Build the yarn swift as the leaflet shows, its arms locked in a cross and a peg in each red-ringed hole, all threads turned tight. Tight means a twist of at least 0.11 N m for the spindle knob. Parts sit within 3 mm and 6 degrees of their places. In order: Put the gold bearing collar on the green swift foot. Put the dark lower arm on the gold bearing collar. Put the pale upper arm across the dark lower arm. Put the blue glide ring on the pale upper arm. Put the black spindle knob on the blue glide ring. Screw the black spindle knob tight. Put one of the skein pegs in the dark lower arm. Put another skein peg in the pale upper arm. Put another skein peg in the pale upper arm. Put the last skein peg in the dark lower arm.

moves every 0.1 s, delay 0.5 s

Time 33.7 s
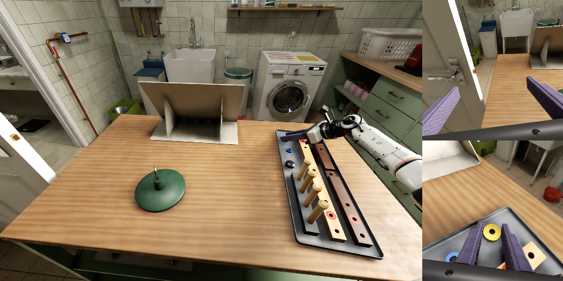C538 R582622402453564561579500562033e606569287 L371544290489542590599500512128e372573182

R487471494499499500500
R475472488500498500500
R466472483500497500500
R460471480500496501500
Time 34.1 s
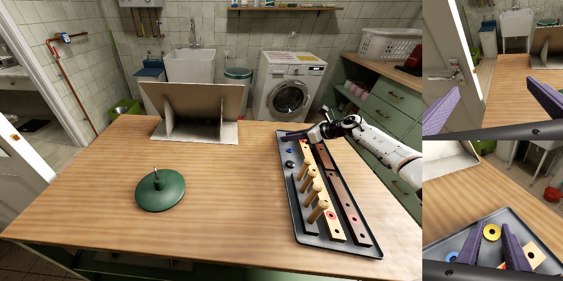C538 R582622402453564560579500562033e607568288 L371544290489542590599500512128e372573182

R457470479500495501500
R457470479500495500500
R457471479500496500500
R456472479500496501500
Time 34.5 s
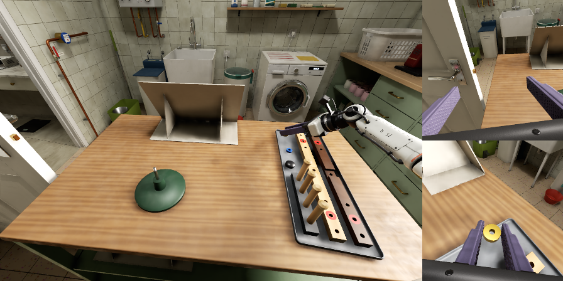C538 R576610400453565560578499562033e611563285 L371544290489542590599500512128e372573182

R455477479500495501500
R453482478500495500500
R451488477500496500500
R450494476500496501500
